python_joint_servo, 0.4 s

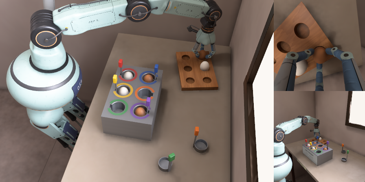R joints -19 68 34 -2 71 -10, 645 232 46, -1 0 -100, 86 50 -1, 36, tips 0 -24 147, 24 14 146, -23 13 146. Torso joints 279. Base. Camera 446 -960 1088, -7 66 -75, 99 10 -1
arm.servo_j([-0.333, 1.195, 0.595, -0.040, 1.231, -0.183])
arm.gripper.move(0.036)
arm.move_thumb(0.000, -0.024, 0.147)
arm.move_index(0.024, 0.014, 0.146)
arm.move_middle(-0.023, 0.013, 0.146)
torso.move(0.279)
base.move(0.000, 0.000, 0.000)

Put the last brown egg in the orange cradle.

arm.servo_j([-0.284, 1.046, 0.731, -0.034, 1.240, -0.259])
arm.gripper.move(0.021)
arm.move_thumb(0.000, -0.015, 0.143)
arm.move_index(0.012, 0.007, 0.142)
arm.move_middle(-0.013, 0.008, 0.142)
